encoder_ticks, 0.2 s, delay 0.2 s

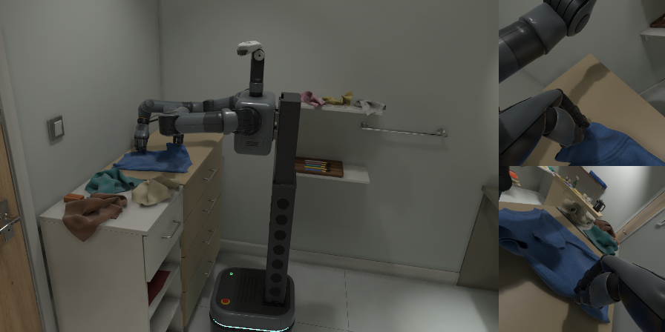R joints 56 42 -42 73 97 -79 -63, 640 -137 990, 3 0 -100, -7 100 0, 0, tips 16 41 125, 24 53 125, 6 51 126, -13 47 121. L joints 82 30 -80 103 84 -46 1, 458 -181 1027, 0 1 -100, -2 100 1, 0, tips 15 -38 124, 24 -51 125, 6 -52 125, -13 -47 121. Torso joints 729. Base. Camera -64 1776 1735, 7 -92 -38, -99 -9 5
2685,2521,1566,2877,3148,1153,1328,0,16,41,125,24,53,125,6,51,126,-13,47,121,2984,2384,1140,3219,3003,1522,2060,0,15,-38,124,24,-51,125,6,-52,125,-13,-47,121,729,0,0,2048

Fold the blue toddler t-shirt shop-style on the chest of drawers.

2685,2524,1563,2886,3141,1158,1340,0,19,66,115,23,41,120,6,42,121,-13,48,121,2983,2394,1143,3229,3005,1520,2059,0,19,-62,115,23,-37,119,6,-45,122,-13,-47,121,729,0,0,2048
